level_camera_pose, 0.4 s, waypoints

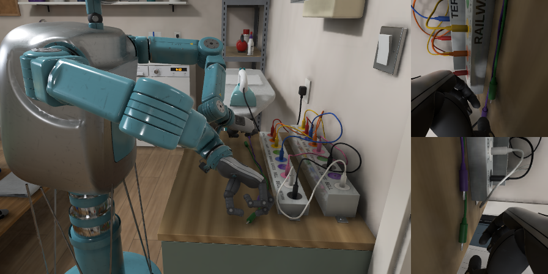R 97 408 547, 1 68 -73, 100 -8 -6, 12, tips 17 28 106, 17 66 107, 6 43 74. L 132 412 1042, 4 69 73, -100 8 -2, 10, tips 18 -30 106, 18 -65 108, 6 -44 74. Base. Camera 436, 0 37 93, 100 0 0
R524602387501568427600492494012t500500500i500500500m500500500 L533603511504569573400508498010t500500500i500500500m500500500 B500500500

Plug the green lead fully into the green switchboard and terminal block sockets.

R525604391482570431594493468015t500498500i499503500 L534609512504568573400507498009i500501499m500500499 B499499500
